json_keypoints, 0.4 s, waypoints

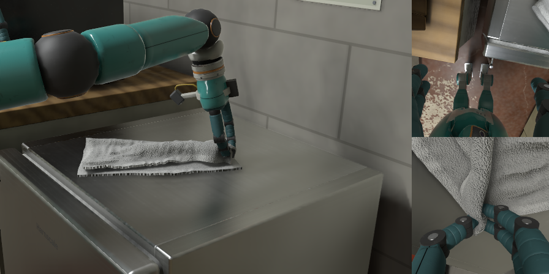R 700 -426 889, 17 -16 -97, 81 58 5, 0, tips 0 -8 147, 12 7 148, -12 7 148. L 438 -27 1057, 0 0 -100, 0 -100 0, 126, tips 0 75 145, 12 -74 147, -12 -74 147. Camera -43 -1039 1256, 70 63 -34, 68 -74 3
{"right": {"points": [679.3, -406.5, 1005.6, 691.9, -431.8, 888.6, 708.1, -420.1, 889.5], "thumb": [0.0, -7.6, 146.6], "index": [11.5, 7.2, 147.7], "middle": [-11.5, 7.4, 147.8]}, "left": {"points": [438.5, -27.5, 1176.6, 438.4, -100.5, 1056.6, 438.4, 45.6, 1056.6], "thumb": [0.0, 75.1, 145.4], "index": [11.5, -74.0, 146.6], "middle": [-11.5, -74.0, 146.6]}}

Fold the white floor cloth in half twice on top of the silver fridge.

{"right": {"points": [684.1, -405.4, 1012.1, 692.2, -450.9, 900.8, 707.5, -437.6, 898.4], "thumb": [0.0, 26.8, 124.1], "index": [11.5, -18.8, 132.7], "middle": [-11.5, -20.7, 131.8]}, "left": {"points": [438.4, -27.4, 1176.6, 438.3, -100.4, 1056.7, 438.3, 45.7, 1056.6]}}
